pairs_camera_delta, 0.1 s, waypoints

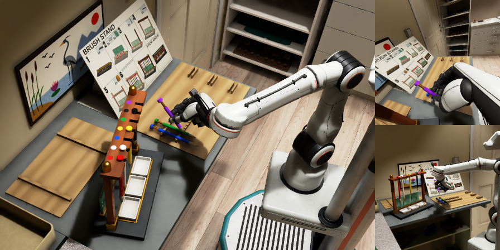R -40 -26 1523, -74 30 60, 37 -56 74, 5, tips 21 54 176, 34 80 178, 9 80 178, -15 61 80, -31 59 72. Base. Camera 2159, 7 -68 -73

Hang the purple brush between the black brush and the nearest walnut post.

position x=-4 y=+6 z=-27 rotation rx=+5.3 ry=-4.3 rz=+6.0 grip=-5 thumb thumb_x=+3 thumb_y=+29 thumb_z=-11 index index_x=-3 index_y=-14 index_z=-6 middle middle_x=-1 middle_y=-14 middle_z=-7 ring ring_x=+0 ring_y=+0 ring_z=+0 little little_x=+1 little_y=+0 little_z=+0 | base forward=+0 left=+0 turn_left=+0.0
